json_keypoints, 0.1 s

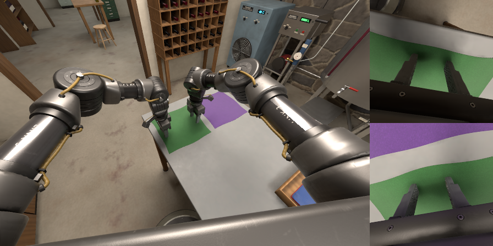R 654 -131 13, 0 0 -100, -92 -40 0, 50. L 573 53 13, 0 0 -100, 91 40 0, 50. Base. Camera 125 -9 619, 63 -7 -77, -12 -99 0
{"right": {"points": [653.2, -130.1, 133.2, 685.7, -116.5, 13.3, 621.7, -144.6, 13.1]}, "left": {"points": [572.9, 53.2, 133.2, 605.0, 67.3, 13.3, 541.1, 39.1, 13.2]}, "base": [0.0, 0.0, 0.000]}

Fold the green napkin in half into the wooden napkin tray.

{"right": {"points": [653.2, -129.2, 129.0, 685.3, -115.3, 9.0, 621.2, -143.5, 9.1]}, "left": {"points": [573.3, 53.3, 130.1, 605.2, 67.3, 10.1, 541.3, 39.0, 10.2]}}
